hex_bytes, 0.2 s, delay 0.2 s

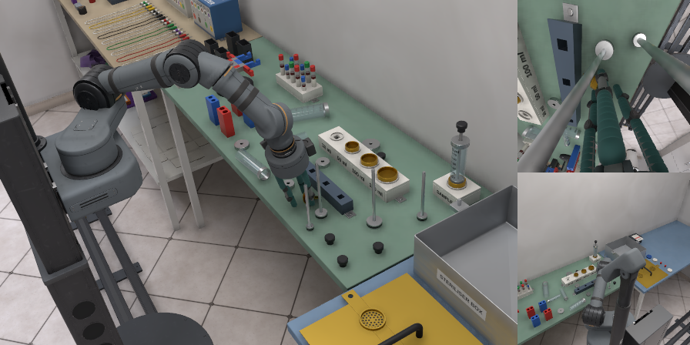R -20 1042 1235, 16 97 19, -15 21 -97, 40. Base. Camera 1069, -8 60 79, 99 13 0

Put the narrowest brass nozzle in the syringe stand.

7F47A57068417F18BBC41800800800
